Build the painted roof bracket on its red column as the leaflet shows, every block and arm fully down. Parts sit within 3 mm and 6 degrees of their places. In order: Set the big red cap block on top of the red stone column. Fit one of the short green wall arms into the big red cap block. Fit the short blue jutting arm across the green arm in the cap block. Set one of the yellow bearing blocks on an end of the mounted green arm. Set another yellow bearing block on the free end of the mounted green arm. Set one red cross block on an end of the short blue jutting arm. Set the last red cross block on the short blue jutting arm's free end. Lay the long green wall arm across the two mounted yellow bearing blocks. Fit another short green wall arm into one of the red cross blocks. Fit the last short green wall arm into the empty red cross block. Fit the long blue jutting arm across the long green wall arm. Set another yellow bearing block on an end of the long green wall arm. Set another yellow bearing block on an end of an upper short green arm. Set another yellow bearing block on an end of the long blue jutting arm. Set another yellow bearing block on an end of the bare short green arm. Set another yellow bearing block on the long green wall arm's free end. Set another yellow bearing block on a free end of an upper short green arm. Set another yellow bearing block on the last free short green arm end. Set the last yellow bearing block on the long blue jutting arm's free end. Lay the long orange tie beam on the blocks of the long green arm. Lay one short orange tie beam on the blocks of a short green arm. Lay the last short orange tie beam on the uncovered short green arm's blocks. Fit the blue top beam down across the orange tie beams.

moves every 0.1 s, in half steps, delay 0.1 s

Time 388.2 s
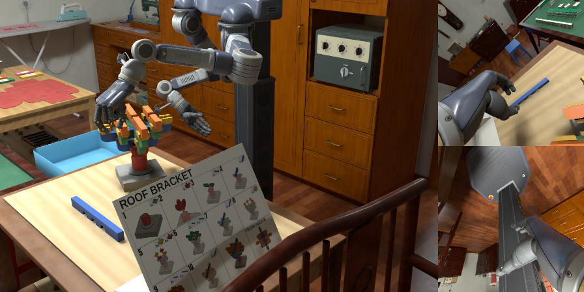C523 R478695754579513440515591539096t515488623i521606624m504606625r487607622l472604602e504650806 L415634583500600501581500559029t515475624i524431625m506431625r490460566l479461560e510597615

L465588434498490500500e445536510
L472594448496492500500e449538512
L479594463496492500500e457538513
L486594477
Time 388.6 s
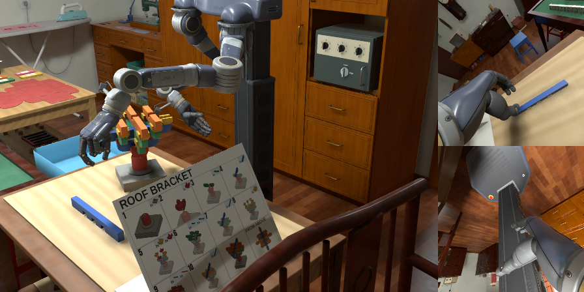C523 R478695754579513440515591539096t515488623i521606624m504606625r487607622l472604602e504650806 L408653569500600501576499565029t515475624i524431625m506431625r490460566l479461560e499605617

L495592490
L500590498
L502578502
L500564504
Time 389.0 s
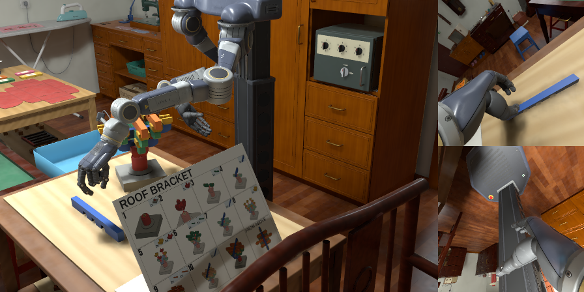C523 R478695754579513440515591539096t515488623i521606624m504606625r487607622l472604602e504650806 L406673566500600500575499566029t515475624i524431625m506431625r490460566l479461560e494614621

L500542504
L500524504
L502510502
hold
